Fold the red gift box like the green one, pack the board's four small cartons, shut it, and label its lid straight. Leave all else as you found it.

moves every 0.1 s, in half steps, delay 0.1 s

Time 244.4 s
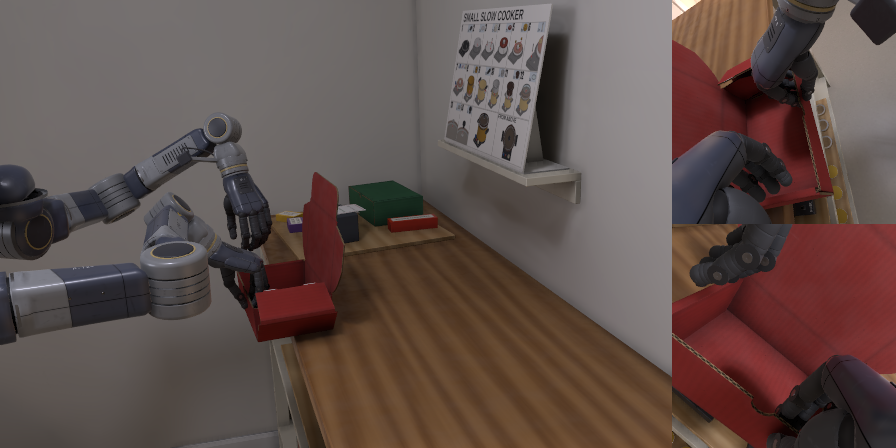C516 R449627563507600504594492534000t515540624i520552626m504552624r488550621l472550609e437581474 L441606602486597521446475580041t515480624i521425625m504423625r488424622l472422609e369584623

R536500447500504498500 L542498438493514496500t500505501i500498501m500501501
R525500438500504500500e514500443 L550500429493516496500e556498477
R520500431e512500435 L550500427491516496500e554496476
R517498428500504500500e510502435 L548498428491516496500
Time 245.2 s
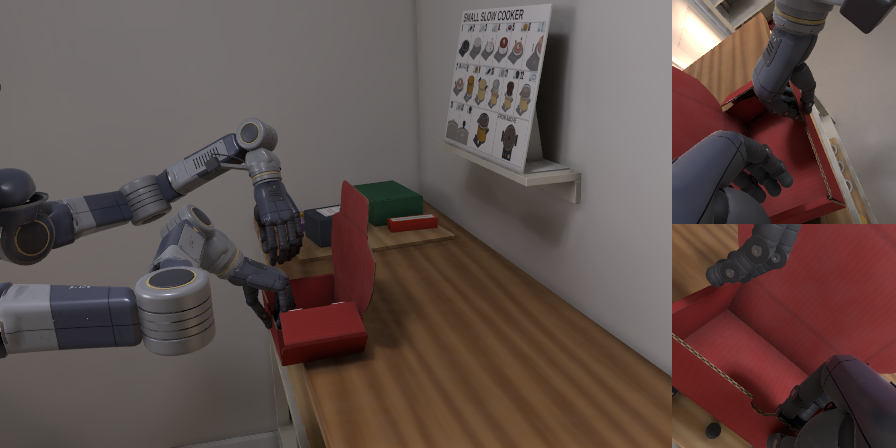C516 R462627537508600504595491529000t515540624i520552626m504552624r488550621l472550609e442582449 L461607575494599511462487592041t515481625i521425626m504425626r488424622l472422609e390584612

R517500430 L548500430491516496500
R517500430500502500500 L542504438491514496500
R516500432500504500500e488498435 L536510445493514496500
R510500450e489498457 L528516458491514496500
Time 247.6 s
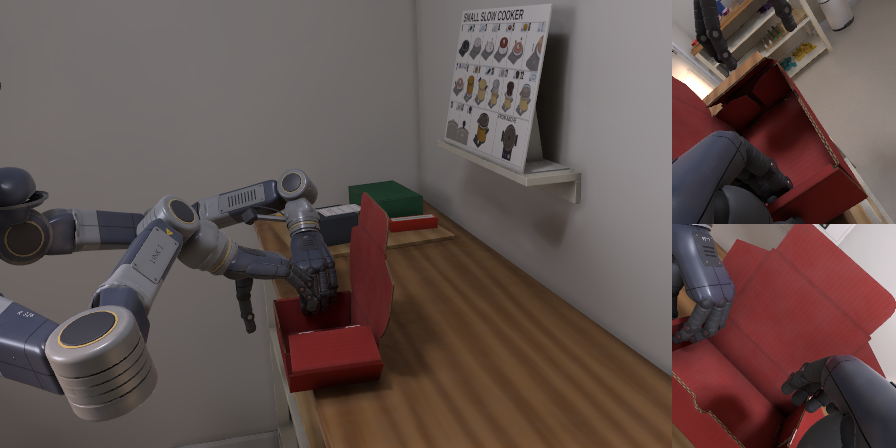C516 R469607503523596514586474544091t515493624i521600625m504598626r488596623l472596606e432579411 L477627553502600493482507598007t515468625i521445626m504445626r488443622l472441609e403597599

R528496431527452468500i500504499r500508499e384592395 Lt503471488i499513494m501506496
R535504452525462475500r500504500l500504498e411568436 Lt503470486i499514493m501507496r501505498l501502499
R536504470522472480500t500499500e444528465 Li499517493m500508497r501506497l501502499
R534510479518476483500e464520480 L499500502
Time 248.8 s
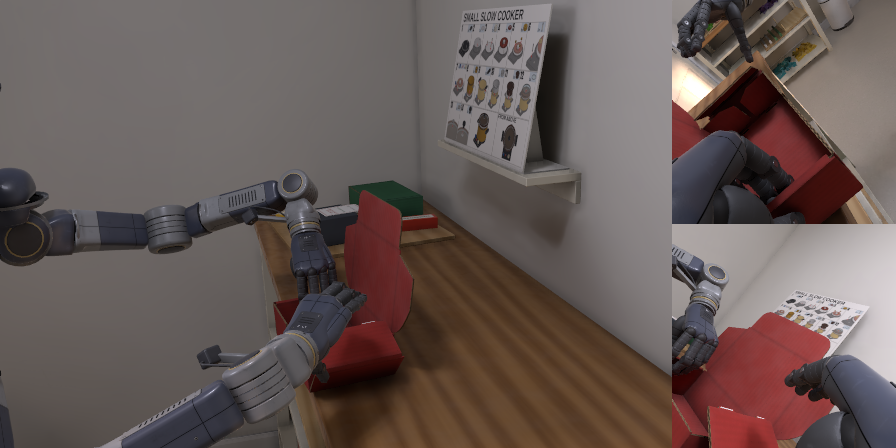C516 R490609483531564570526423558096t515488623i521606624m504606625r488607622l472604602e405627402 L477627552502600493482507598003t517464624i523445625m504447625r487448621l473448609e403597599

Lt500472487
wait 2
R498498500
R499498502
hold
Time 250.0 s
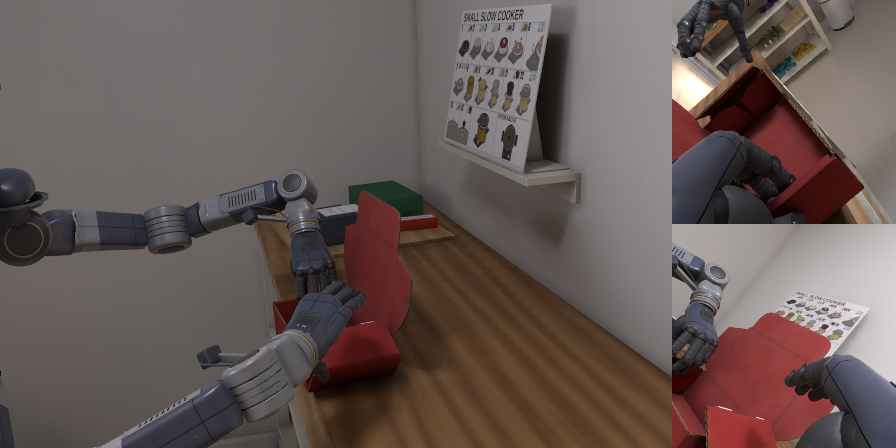C516 R490609483531564570526423558096t515488623i521606624m504604625r488606622l472604602e405627402 L477627553502600493482507598003t518466624i528448624m504448625r488448621l473448609e403597599

Ri495500500m501448474r501445483l504461505 Lt498470487i492516492m501505497
Rm502450454r502442458l507438484
Rm500471458r502463451l505449456
Rm500491480r501488464l503477455
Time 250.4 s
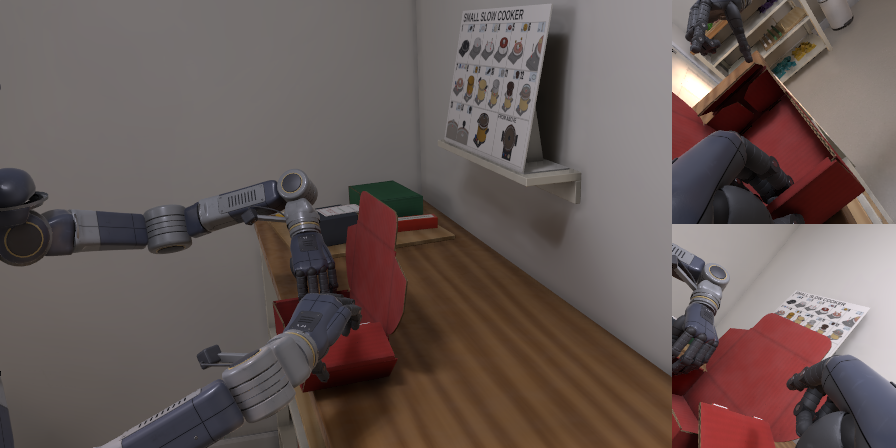C516 R490609483531564570526423558073t515487623i516604624m505547589r489545592l477549598e405627402 L477627553502600493482507598003t516465624i521446625m505447625r488448621l473448609e403597599

Rm501498493r501498484l500498477 Li499517492l502501500
Rm501500497l500501492
Rr500500498l500501497
Rr500500498l501500498 Li494518491
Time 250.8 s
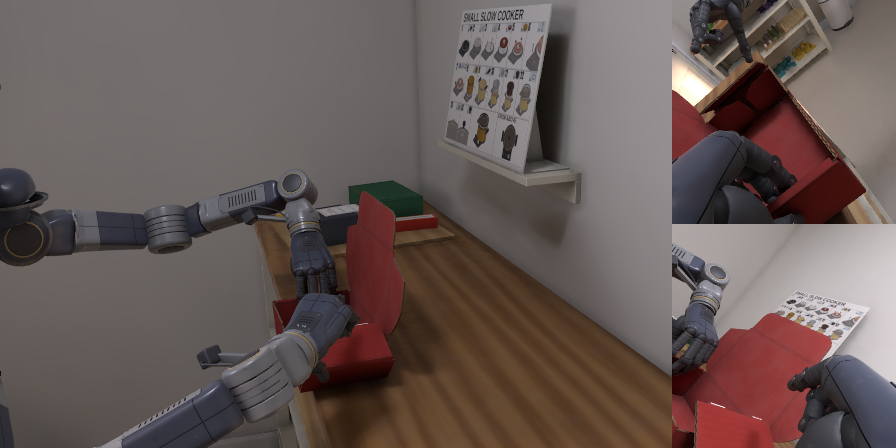C516 R490609483531564570526423558071t515488623i516604624m506544575r490540567l478539562e405627402 L477627553502600493482507598004t517466624i526447625m505447625r488448621l474448609e403597599

Rl501500498
hold
Rl500500499
hold
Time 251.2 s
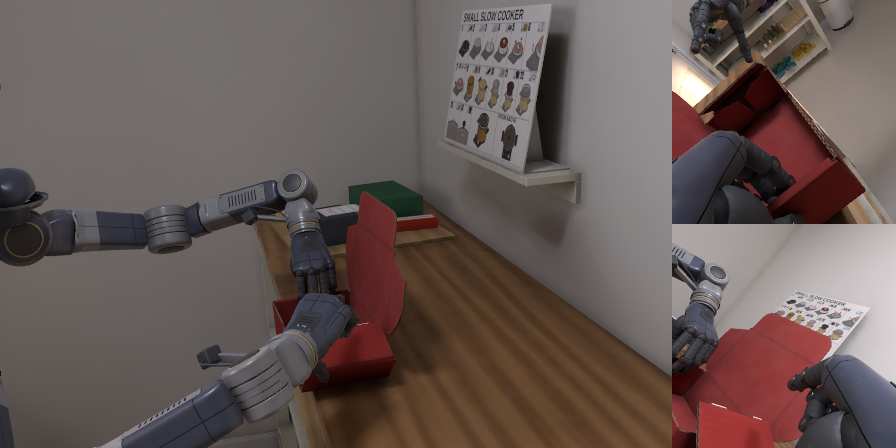C516 R490609483531564570526423558071t515488623i516604624m506544575r490540566l479539559e405627402 L477627553502600493482507598004t516465624i524446625m505447625r488448621l474448609e403597599

hold
hold
hold
hold
Lm500505498l501501499
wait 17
Li496519491r501505497l501500500
hold
Li497518492
Lt501471487i500515494r501504498l498499500
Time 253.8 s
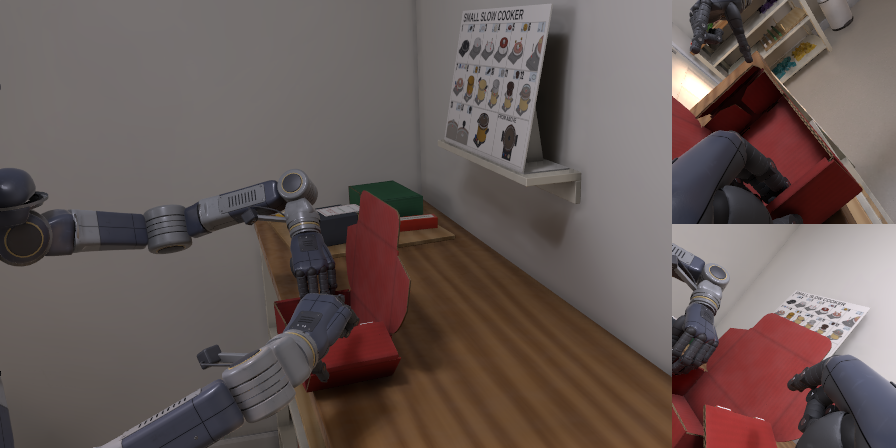C516 R490609483531564570526423558071t515488623i516604624m506544575r490540566l479539559e405627402 L477627553501600493482507598004t515465624i519446625m505447625r488448621l475448609e403597599

R501508504502500500500t500512501i499493501 Li500516493
R505528513506500499500t500517501i499488501 Li498518491
R509542520507498496500t500515501i500488501 Li500517492r501504498
R512546522507498496500t500506500i500493499 Li496520490
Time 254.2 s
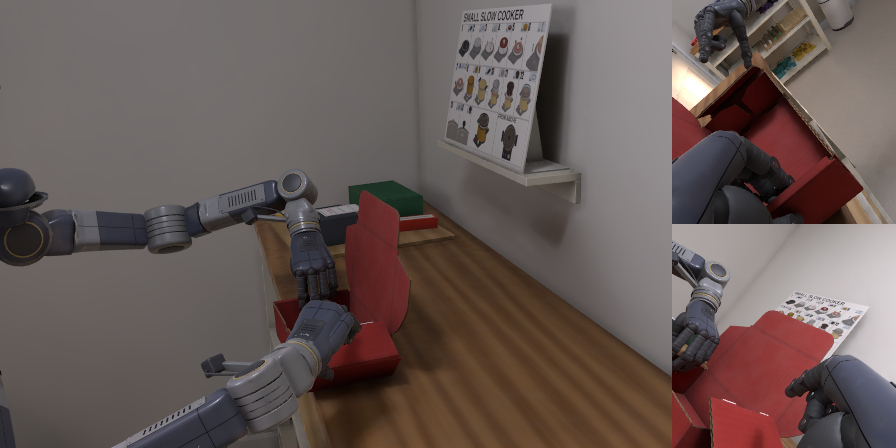C516 R491614485532562572525421556053t515501624i515593627m506544575r490540566l479539559e404629404 L477627552502600493482507598003t516465624i525447625m505446625r488447621l473447609e403597599

R511546520507498496500t500503500i500500499e500522531 Li494520490r500504498
R509542520509498496500t500511500i500496500m500500499r500501499l500500499e501518529 Li496519491l501501500
R505528521505496497500t500503500i500499500r500501500l500500501e506512523 Li498517492
R498504525500496500500t500501500i500496500l500500501e514500513 Lt502471487i500515493
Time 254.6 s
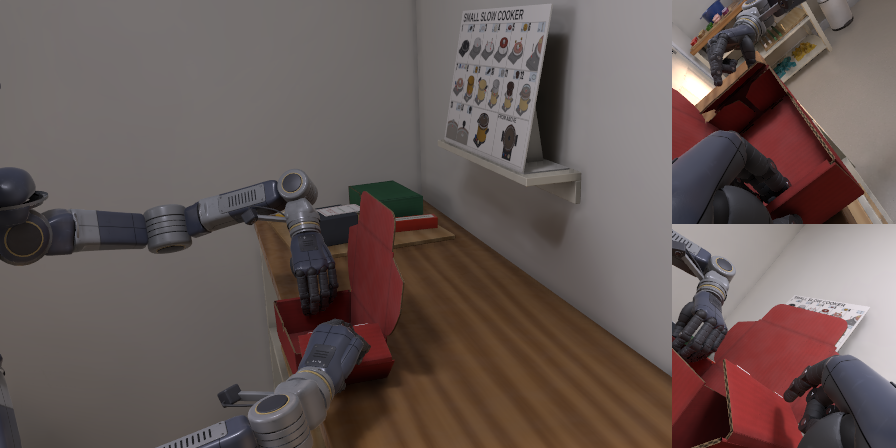C516 R494623490532556576522417552041t515510624i515588626m506544574r490540565l479539559e404635411 L477627553502600493482507598004t514465624i519446625m505446625r488447621l473446609e403597599

R493486531490486502500t500507500i500492500l500500499e535474499
R494480534479468505500t500499500i500499500l501500500e571436494
R497482536469456508500i500501500e594408503
R495484538463454507500t501495500 Lt503471487i501514494l499500500
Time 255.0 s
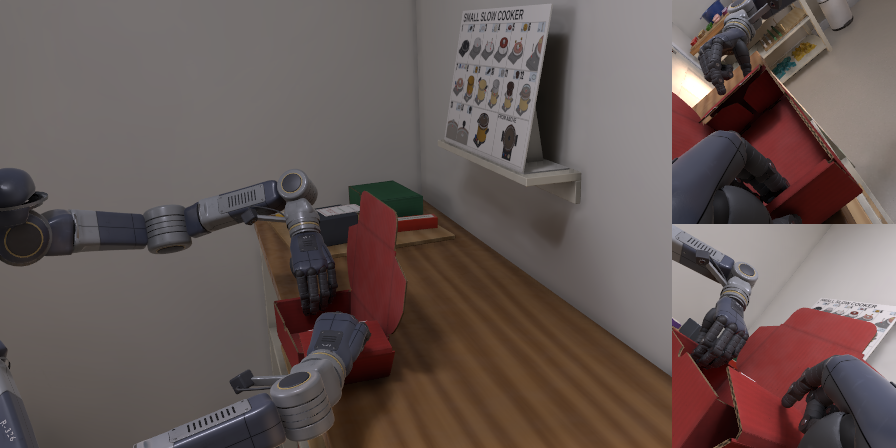C516 R493621497517565574514424564038t514511624i515584626m506544574r490541566l479539559e412629412 L477627553502600493482507598004t514465624i518446625m505446625r488447621l473447609e403597599

R491486539462456504500
R487490538461458500500
R489494532467466498500
R494496516t501502500
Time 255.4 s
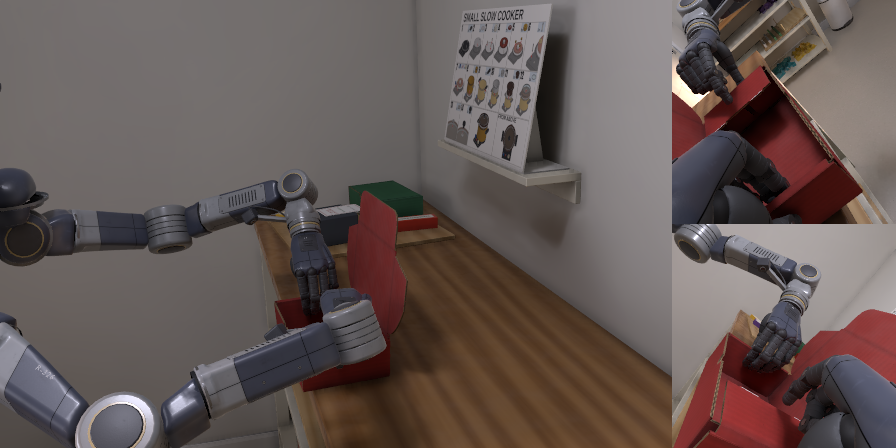C516 R490620505493586551489448585045t515505624i515586626m506544574r490541566l479539560e433605422 L477627553502600493482507598004t514465624i519446625m505446625r488447621l472446609e403597599

Rt501503500
R497498497500500500500t500504500
R498498499
Rt500504500
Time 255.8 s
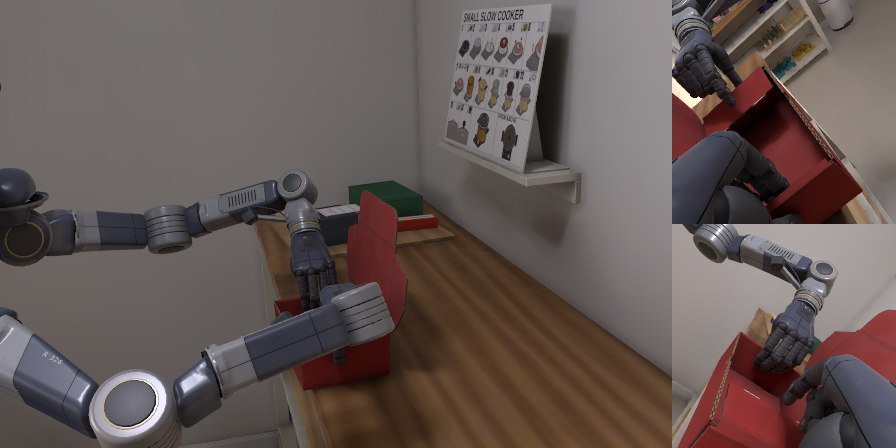C516 R490620505493587550487450586044t515506624i515586626m506544574r490541566l479539560e434604423 L477627553502600493482507598004t514465624i519446625m505446625r488447621l472446609e403597599

R497502503498500500500t500501500i500496500
R499504502493496498500
R499506502485494498500t501500500i500496500
R499506502479494497500i500496500
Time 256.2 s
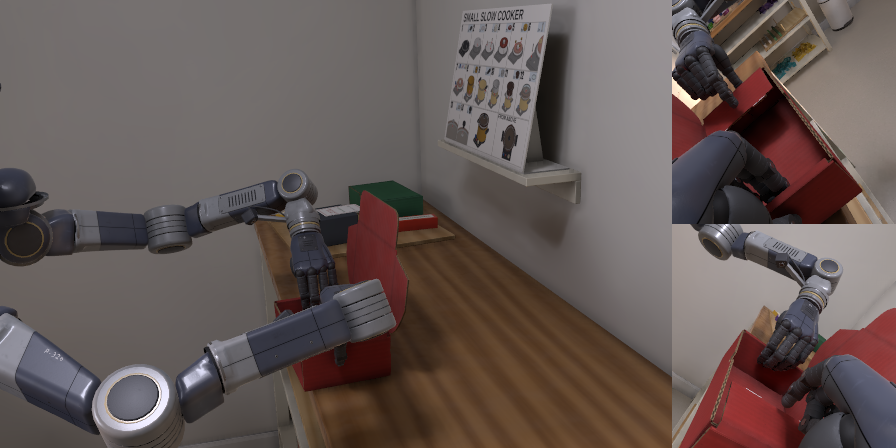C516 R490621505492589544485455588043t514505624i515582626m506544574r490541566l479539560e435601425 L477627553501600493482507598004t514465624i519446625m505446625r488447621l472446609e403597599

R496506501474496494500i500496499e516462514 Li501516493m500506497l500501500
R496506501471496493500i500495500
R496508501469496493500i500495500
R496508501467496494500i500495500
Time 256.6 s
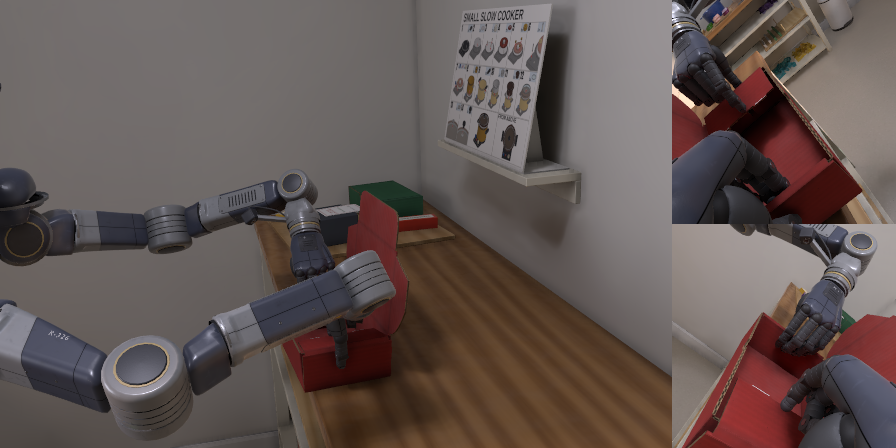C516 R490623505495596527481472594041t515505624i515577625m506544574r490541566l479539560e437595426 L477627553502600493482507598004t514465624i519446625m504446625r488447621l472447609e403597599

R496506499469496493500t500501500i500495500
R495504497476496494500t500507500i501495499
R497504495484494496500t500509500i501492499m500500499r500500499l500500498
R498504492489494499500m500500498r500500498
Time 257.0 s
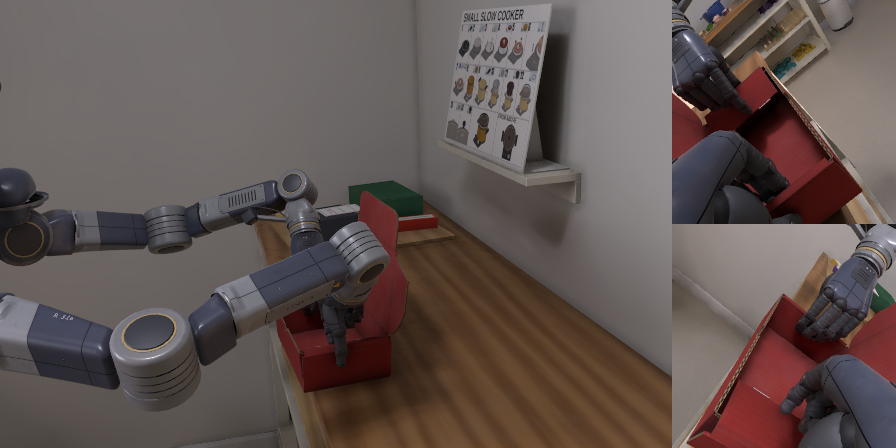C516 R490624504499600506476494597035t515510624i515576625m506544574r490541566l479539559e440588431 L477627553502600493482507598004t514464624i519445625m504446625r488447621l472447609e403597599

R500504492t500507500i501490499m500500497r500500497
R499504490t500508500i502488499l500501498
R499504488t500508499i502487498m500500498r500500498
R501504487t500509499i502485497 Lt504472488l500501500
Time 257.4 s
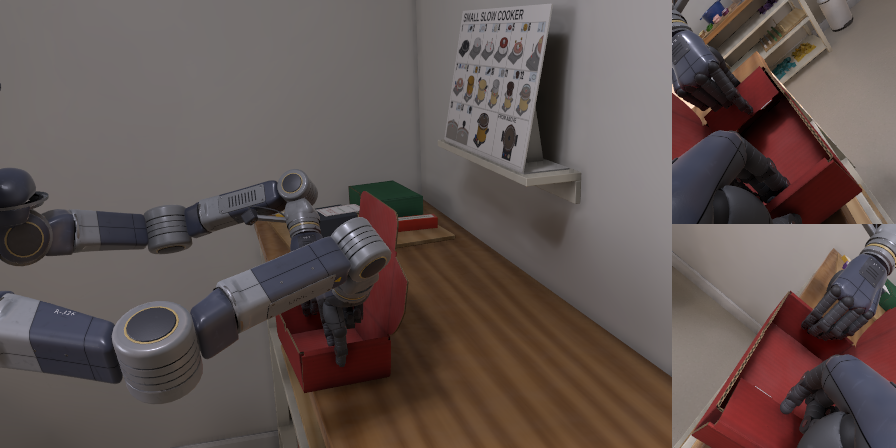C516 R490624503499600504475495597031t516514624i515576626m506544571r490541563l479540557e440587432 L477627552502600493482507598004t514464624i519445625m504446625r488447621l472447609e403597599

R501504487t500504500i501488499l500500499
R501504487i501489499
R501504487498500499500
R501504487 Lm500508496r501504499l500502499
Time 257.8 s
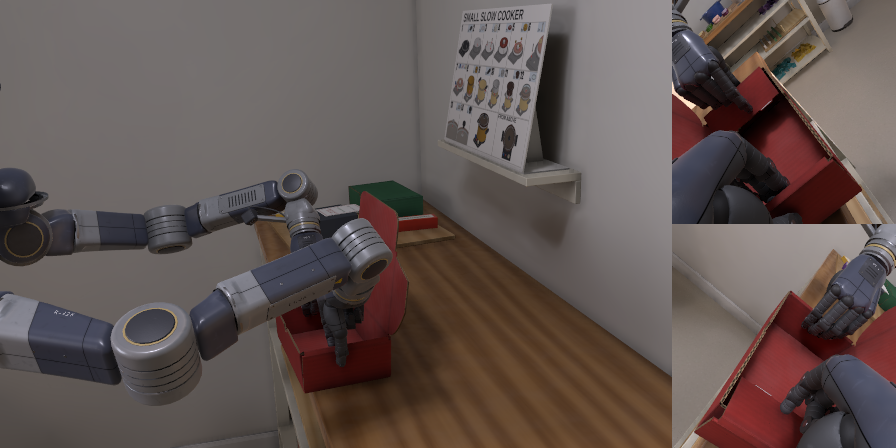C516 R490624502498600505475495597028t515517624i514576626m506544570r490540562l479540556e440588432 L477627552502600493482507598003t515464624i519445625m504445626r488446621l472447609e403597599

R501506487l500500501
hold
hold
hold
R498500499516500504500i502488498m500500501r500500501e501510498
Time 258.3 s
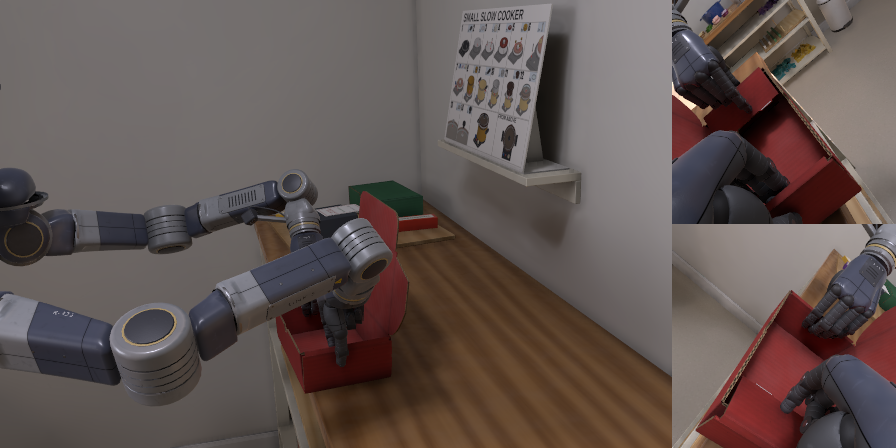C516 R490624501499600505474495597027t515518624i514577626m506544570r490540562l478540557e440588431 L477627552502600493482507598003t515464624i519445625m503445626r488446622l472447609e403597599

R495496505529498509500t499500500i502492499m500500502r500500502l501500501
R494496510522500507500t499500500i501501500m500499503l500500502
R493498512507500502500t500501500i500506500m500499503r500500502
R493502512491500496500i499507500m500500503r500500502
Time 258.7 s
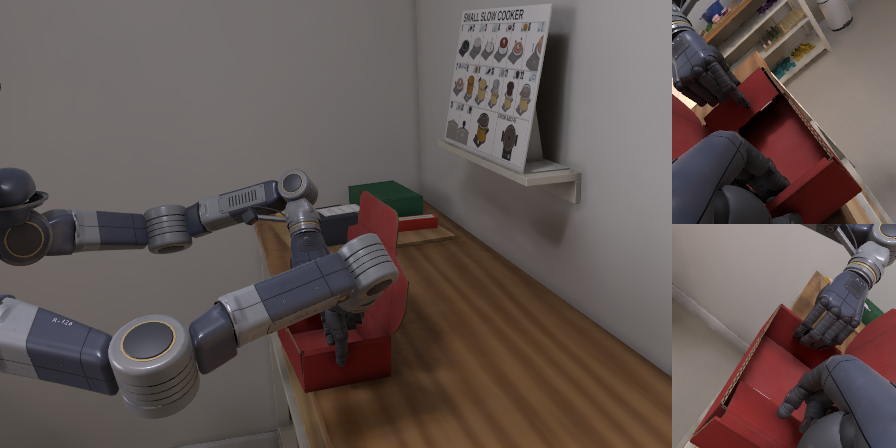C516 R490623503495598518475481595026t515516624i516571625m506544572r490540564l479540558e439591430 L477627553501600493482507598003t515464624i519445625m503446625r488447622l472447609e403597599

R496506509482500494500i499505500
R497504505486500495500l501499501
Rt501502500
hold
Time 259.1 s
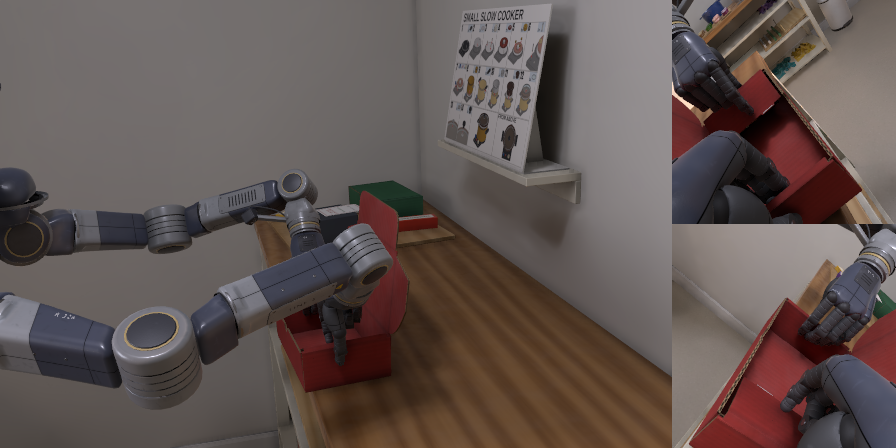C516 R490624505497600509474490596030t515516625i515578625m506543575r490540566l478540559e440589432 L477627553501600493482507598003t515464624i519445625m503446625r488447622l472447609e403597599

hold
R497502503491500498500t500501500i500495500
R498504507480498495500
R497504505478498493500t501508499i501494499m500500499
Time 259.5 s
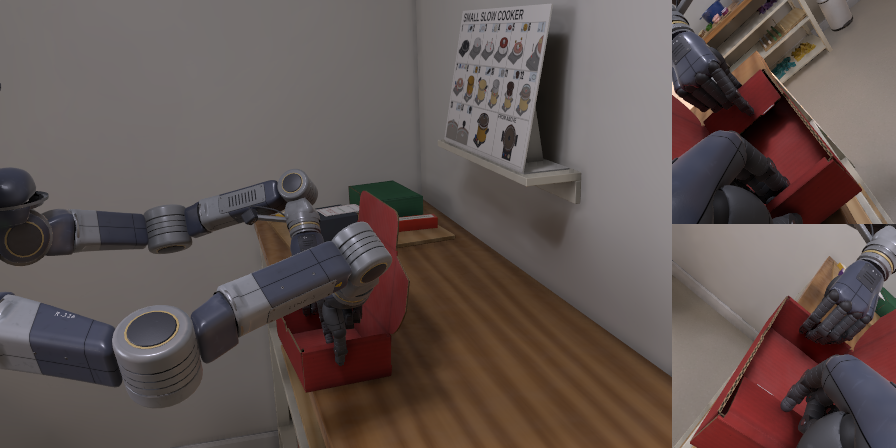C516 R490625505498600506474493596030t515516625i515578625m506544575r490540566l479539560e440588433 L477627553501600493482507598003t515464624i519445625m503446625r488447622l472448609e403597599

R498504500480500495500t502521496i502485497m500500497r500500498l500500498
R499504496486500495500t502532491i503475493r500500497
R499502494493500498500t503531491i503477493m500500497l501500497
R497498497t503532490i503482494m500500497r500500497 Lm501506497r500503499
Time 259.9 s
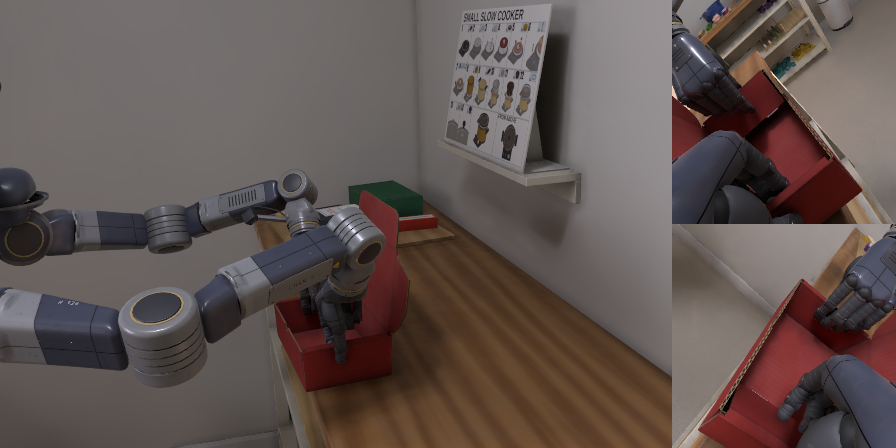C516 R490626504502600491473509596014t515524623i516563623m507544572r490540564l479539558e441584436 L477627553501600493482507598003t515465624i519446625m503446625r488447621l472448609e403597599

R496496499504500501500t503529490m500500497r500500497l501501497e500498498
R496494499509498502500t503527490i501490497m500500497e499496494
R496494499511498503500t503526490i501488496m500500497r500500497l500500498
R498494499513500503500i501486495m500500497l500500498
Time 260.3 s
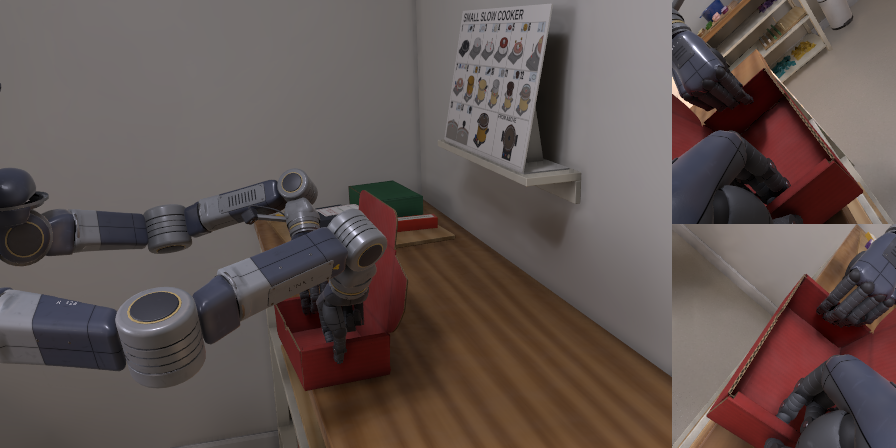C516 R491626502502600493473507596000t516535622i518554622m507544568r491540560l479540555e440584434 L477627554501600494482506598004t515465624i519446625m504447625r488448621l472448609e403597599

R499494496513500503500t503526489i502483493m500500497r499501497l500500498
R499496494513498503500m500500497l500501498
R497496495511500503500
R497498497507500502500i501481490m500501498r500501499l500501499
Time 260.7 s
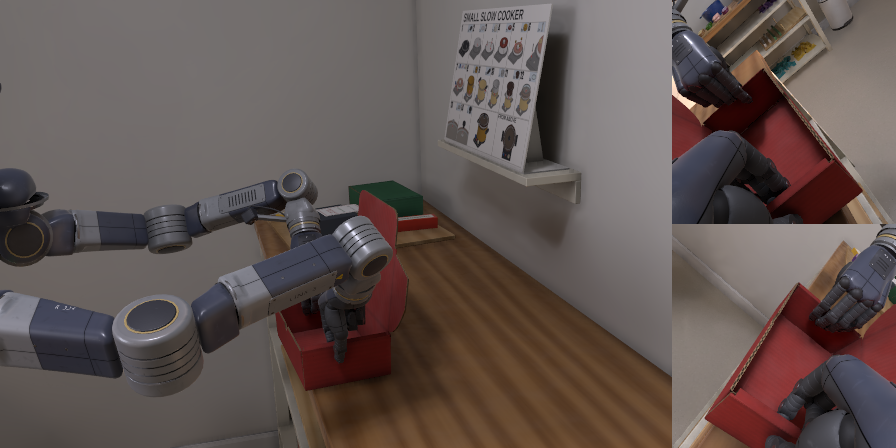C516 R491625501500600501473499596000t517537622i520555623m507544565r490541558l479540552e440586432 L477627553501600494482507598004t515465624i519446625m504447625r488448622l472448609e403597599

R497498497t502524489
hold
Rt505524489i504481491r500501499l500501499
hold
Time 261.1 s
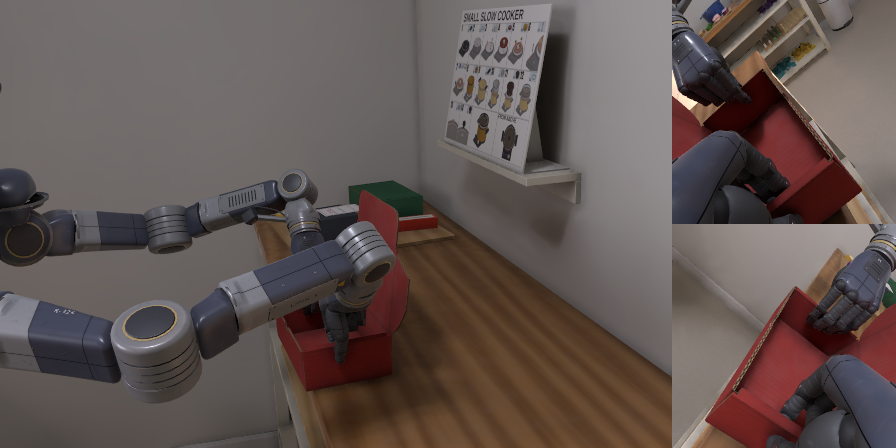C516 R491625500499600504473496596000t515538622i516556623m507545563r490542556l478542551e440587431 L477627553501600493482507598004t515465624i519446625m504446625r488447622l472448609e403597599

hold
R498502500
R498506500
R496510501
R496514501
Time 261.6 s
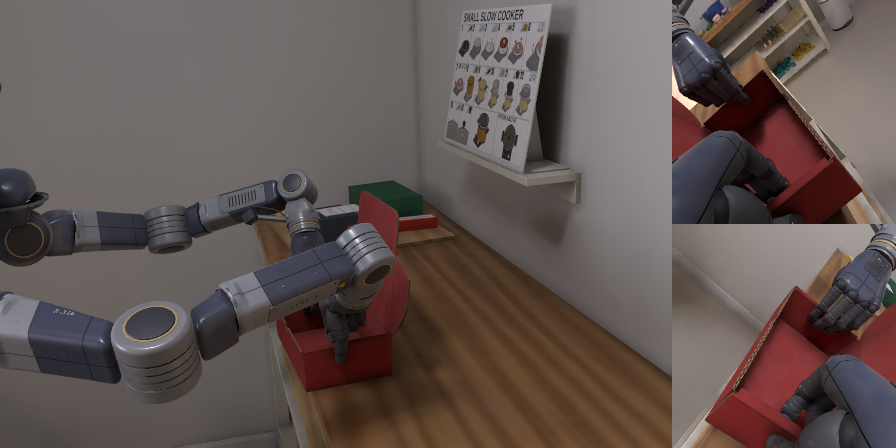C516 R491626500499600504473496596000t515538622i516555623m507545563r490542556l478542551e440587432 L477627553502600493482507598004t515465624i519446625m504446625r488448622l472448609e403597599

R496520501
R496524501
R496528501t503523490i504480490r500501500
R498530500
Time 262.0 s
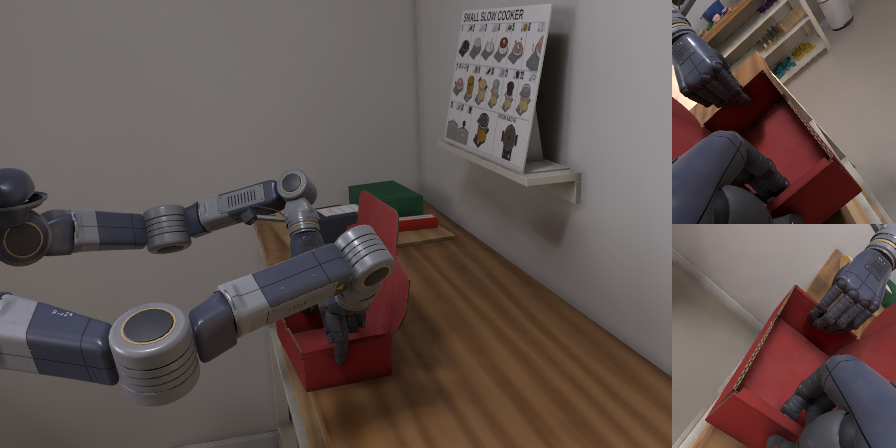C516 R491626500499600505473495596000t515538622i517555623m507545563r490543556l478542551e440588431 L476627553502600493482507598004t515465624i519446625m504446625r488448622l472448609e403597599

R498530500
R498532500
hold
R498532499
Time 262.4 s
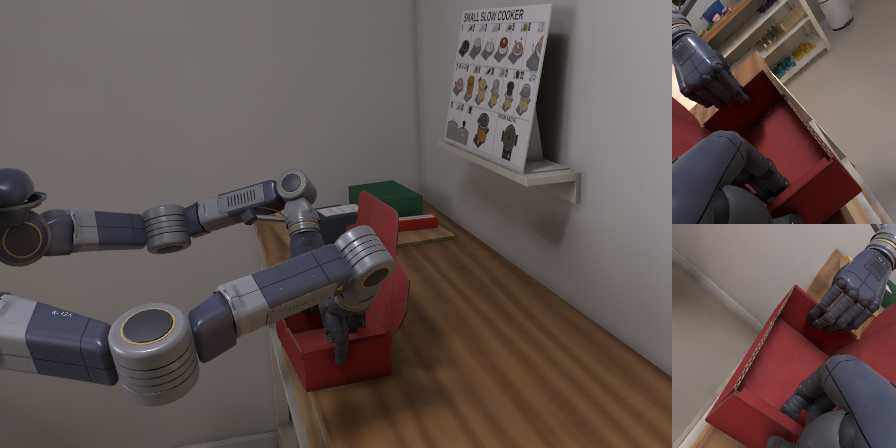C516 R491626500499600505473495596000t515537622i517555622m507545563r490543556l478542551e440588432 L476627553502600493482507598004t515465624i519446625m504446625r488448622l472448609e403597599

hold
R498534499
hold
hold
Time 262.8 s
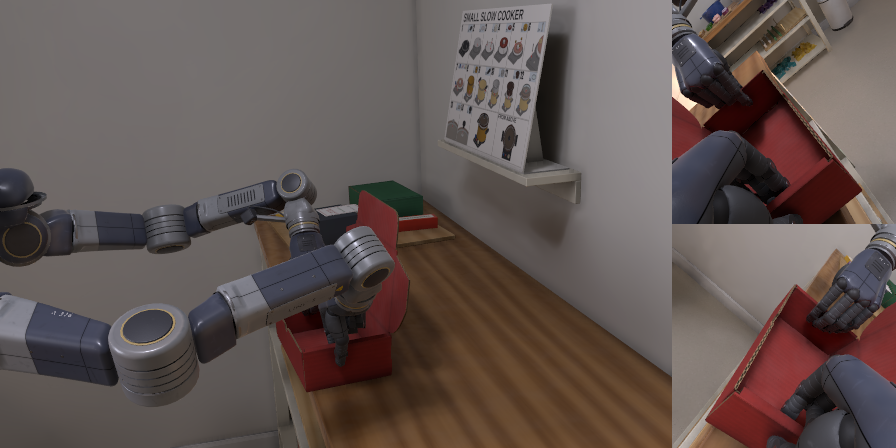C516 R491627500499600505473495596000t515537622i517555622m507545563r490543556l478542551e440588432 L476627553502600493482507598004t515465624i519446625m504446625r488448622l472448609e403597599

hold
hold
Lt504471487m500505498
hold
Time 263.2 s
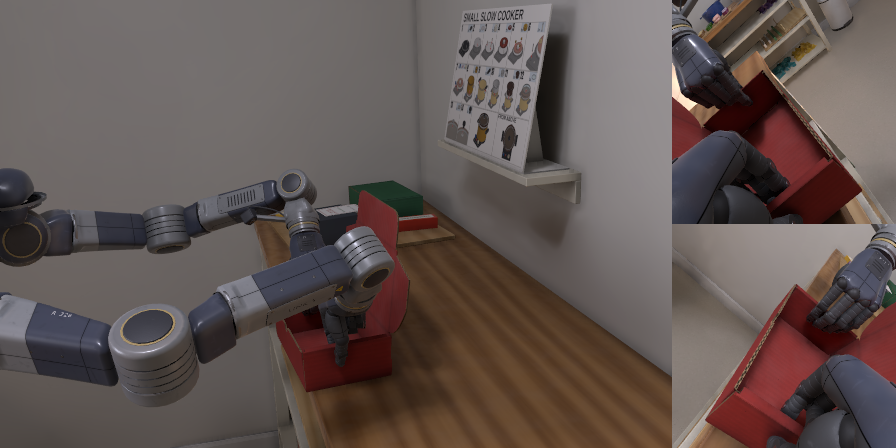C516 R491627500499600505473495596000t515537622i517555622m507545563r490543556l478542551e440588432 L476627553502600493482507598004t515465624i519446625m504446625r488448622l472448609e403597599

R498534500t503519493i503485494
R498536500t502515495i502489496
R496538499t502513496i501491497
R496532499t502511497i500493498
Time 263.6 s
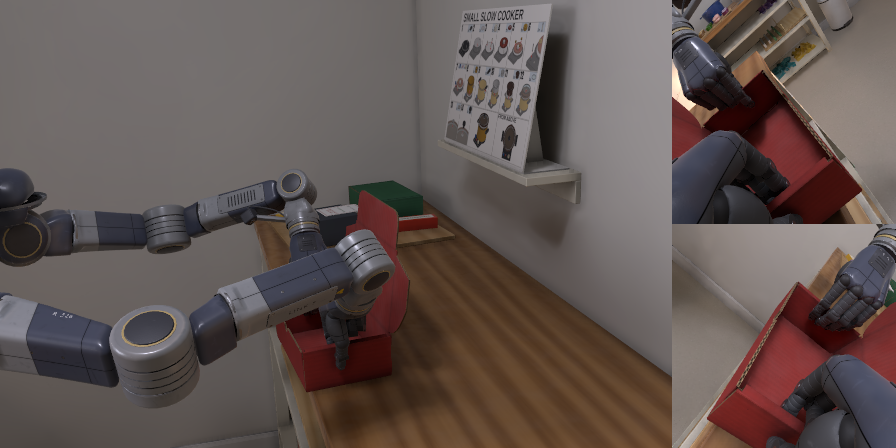C516 R491628501499600504473495596000t515536623i517555623m507545562r490543556l478542551e440589432 L476627553501600493482507598004t515465624i519446625m503446625r488448622l472448609e403597599

R498532499t501510497i500495498
R498534499t502510497
R498536499t501509497i500497499
R497538497
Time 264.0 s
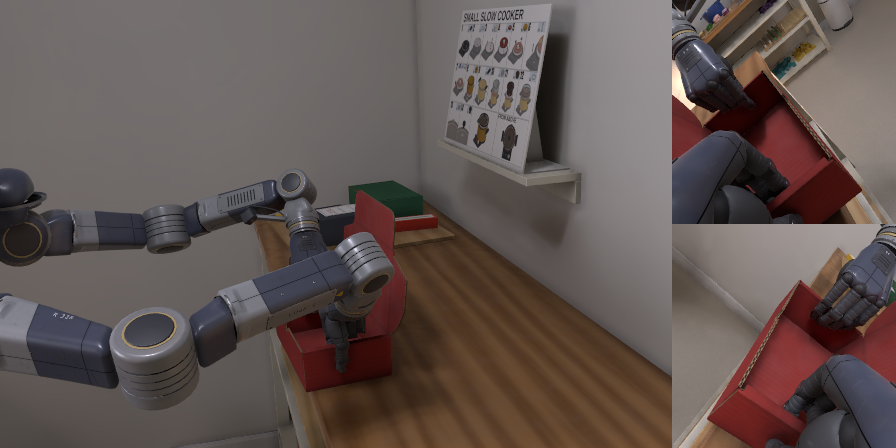C516 R491629501500600505473495596001t515534623i517554622m507546560r490543556l478542551e440589432 L476626553502600493482507598004t515465624i519446625m503446625r488447622l472448609e403597599

R497538497t501509498i500498500
R497540495i500499500
R497542495
R499540494
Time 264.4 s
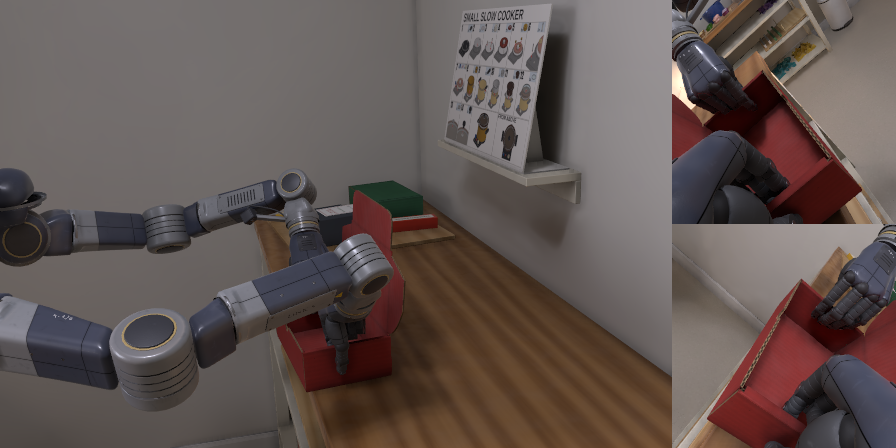C516 R491630501500600505473496596002t515532624i517553623m507545558r490543556l478542551e440590432 L476627553502600493482507598004t515465624i519446625m503446625r488447622l472448609e403597599

R499542494
hold
R499544494
hold
R498544492
Rt501511497
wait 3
R498546492
Re496514501 L502502500e498494500
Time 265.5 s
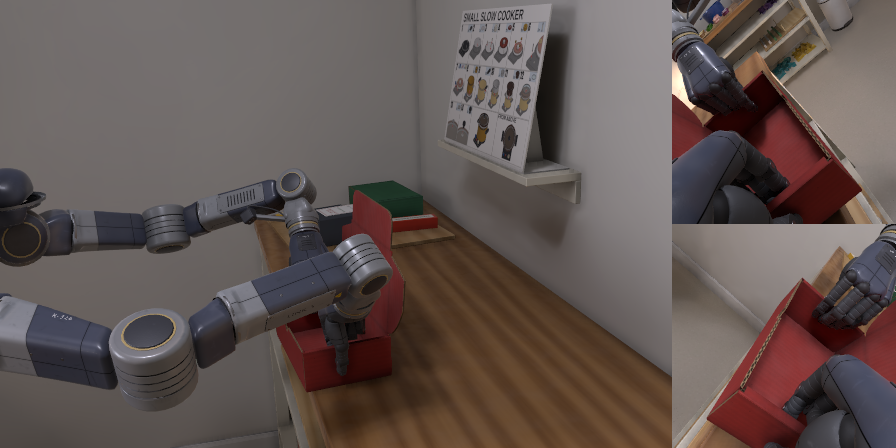C516 R491630502501600505473496596002t515531624i517553622m507545558r490543556l478542551e440590432 L476626553502600493482507598003t515465624i519445625m503446625r488447622l472448609e403597598

Re496510501 Le498490499
Re496508501 L502504500e496488499
Re495508503 Le496488499
Re495504503 Le496484499
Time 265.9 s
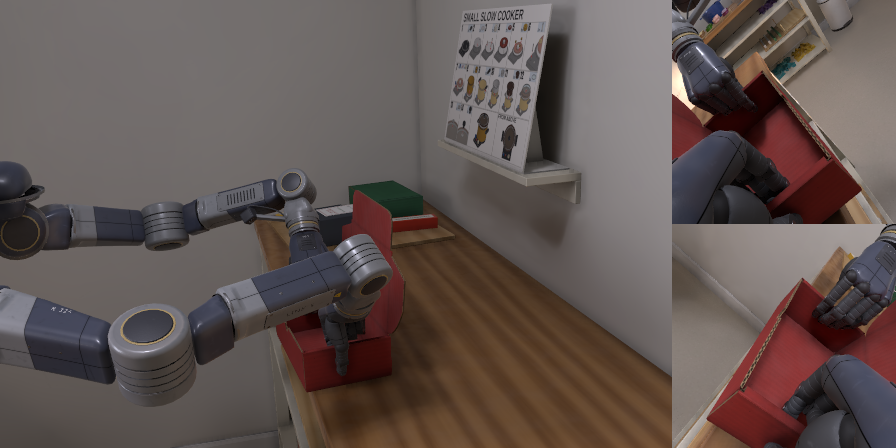C516 R491630502501600505473496596003t515531624i517553622m507545558r490543556l478542551e439588432 L476626553502600493482507598003t515464624i519445625m503446626r488447622l472448609e403595598

Re495502503 Le495482497
Re493500506 Le495482497
Re494498508 Le495480497
Re494498510 Le495480495
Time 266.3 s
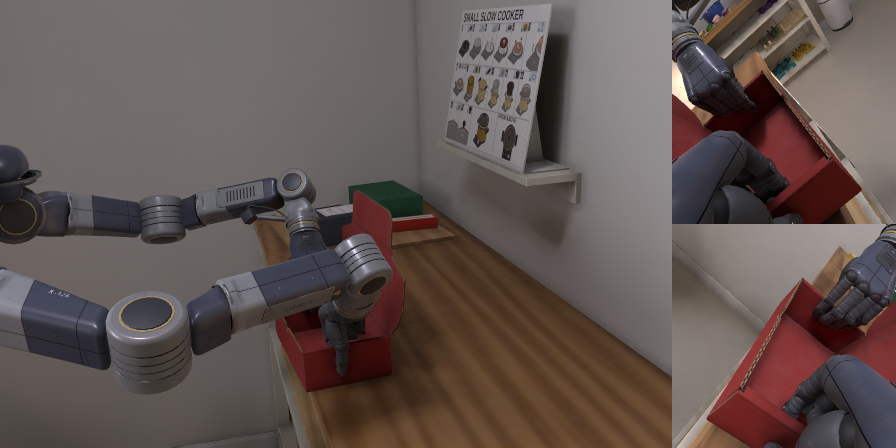C516 R491630502501600504473496596003t515531624i517553622m507545557r490543556l478542551e439583433 L476626553502600493482507598003t515464624i519445625m503446626r488447622l472448609e401590598

Re492498510 Le497478495
Re493498512 Le497478495
Re493498512 Le497480497
Re495500512 Le497482497
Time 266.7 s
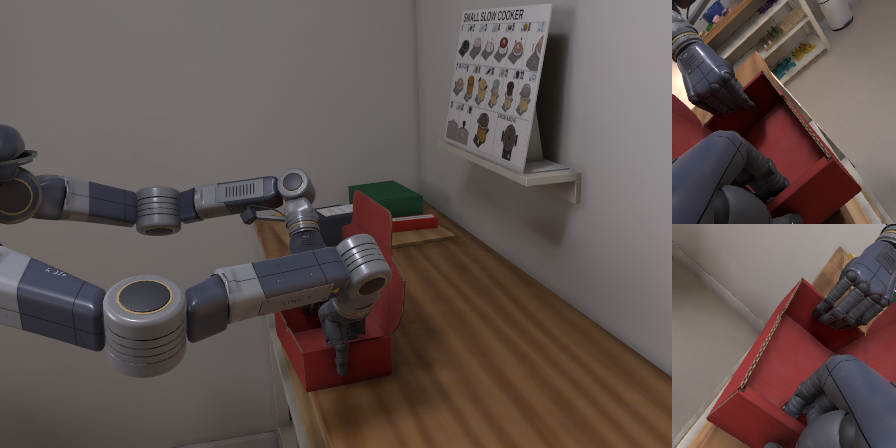C516 R491630502501600504473496596002t515531624i517553622m507545557r490543556l478542551e438579434 L476626553502600493482507598003t515464624i519445625m503446626r488447622l472448609e401586597

R498544492e495502512 Lt503472487r500502499e497486497
Re495506512 L501500498e499488496
Le500492498
hold
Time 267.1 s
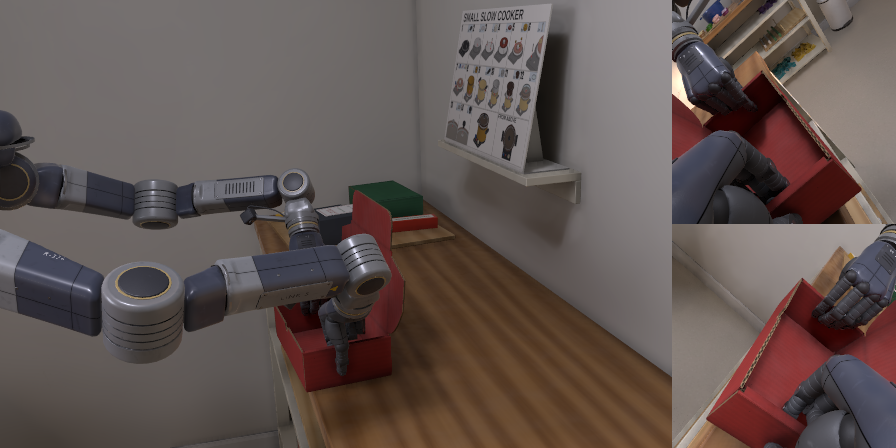C516 R491630502501600504473496596003t515531624i517553622m507545557r490543556l478542551e438576435 L476626553502600493482507598003t515464624i519445625m503446626r488447622l472448609e400583596

hold
hold
L504500499
hold
R502502500500500500500 L502502500
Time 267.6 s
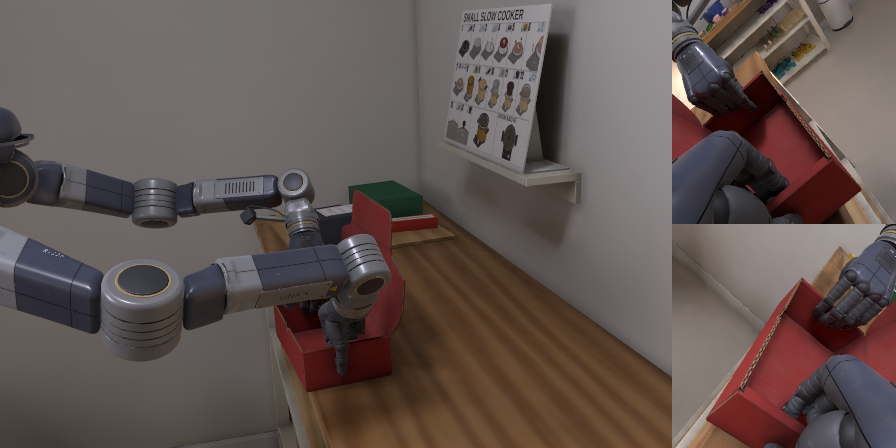C516 R491630502501600504473496596003t515531624i517553622m507545557r490543556l478542551e438575435 L476626553502600493482507598003t515464624i519445625m503446626r488447622l472448609e400583596

hold
Rt501511497i501498499
Ri501497499
Rt500511497i500497499
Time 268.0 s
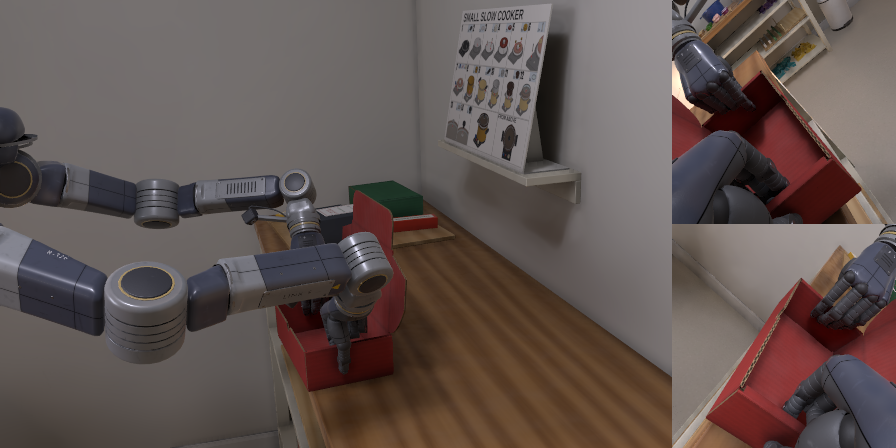C516 R492629502502600504473496596002t516532624i517553623m507545560r490543556l478542551e437575434 L477627553502600493482507598003t515464624i519445625m503446625r488447621l472448609e400583596

hold
R496506499t501514496i501494498 Lt502474489i501515493
R497504497t502519494i502490496 Lt502477490i501514494m501504497r500501500
R495502495 L498500499500500500500t501478491i501513495m501504498
R490500494500502502500t502520493i502489495 L495500497500502500500t501480492i500512496
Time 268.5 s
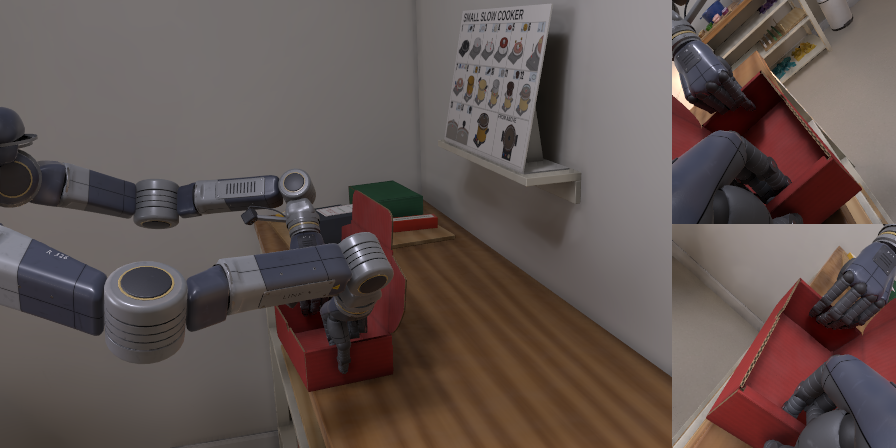C516 R492629501501600504473496596001t515534624i517553623m507545561r490543556l478542551e437575434 L477627553502600493482507598004t515464624i521445625m504446625r487447622l472448609e400583597

R484500494500504502500t501519493 L493500498500504500500i500511496
R476500494500506500500 L487500497500506500500t500481493m500504498
R472500495500508500500 L485500498500508500500i499510496r500502499
R469500493500508502500i501488495 L483500498500508500500t500482493
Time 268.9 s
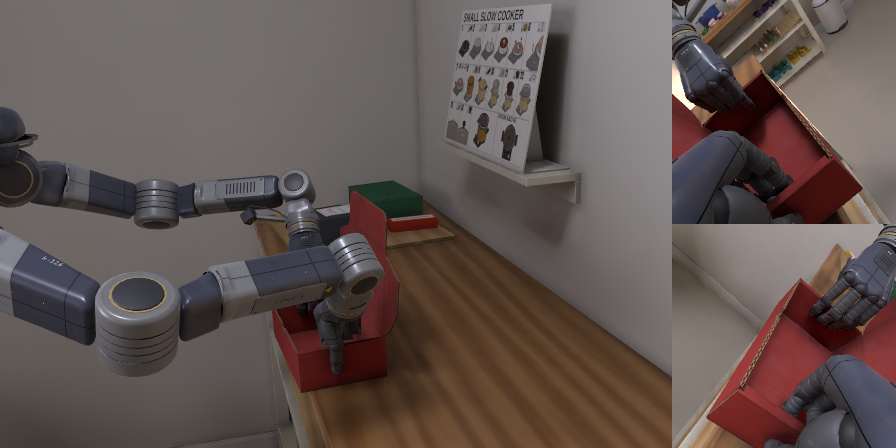C516 R488629500502600504476496597000t515534624i518553623m507545561r490543556l478542551e436577429 L475627553501600493485507599004t515465624i522445626m504446625r487447622l472448609e399583597

R469500493500508502500e488506470 L485500498500508500500
R470500495500508500500e489504472 L485500498500508500500
R474500496500506500500e488506478 L487500499500506500500
R485500498 L491500498
